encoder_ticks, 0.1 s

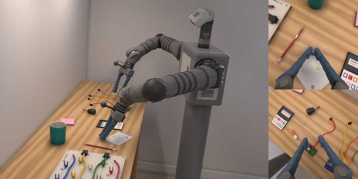R joints 100 78 -111 134 -126 68 8, 441 -283 119, 35 23 -91, 54 -84 0, 40. L joints 88 39 -115 117 -156 82 74, 531 160 20, 45 4 -89, 8 -100 0, 9. Camera 588 1761 798, -12 -95 -31, -99 10 8
3189,2938,783,3574,611,2823,2144,40,3054,2487,742,3383,271,2977,2890,9

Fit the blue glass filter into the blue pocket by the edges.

3189,2938,783,3574,611,2823,2144,40,3064,2489,744,3396,274,2988,2889,9
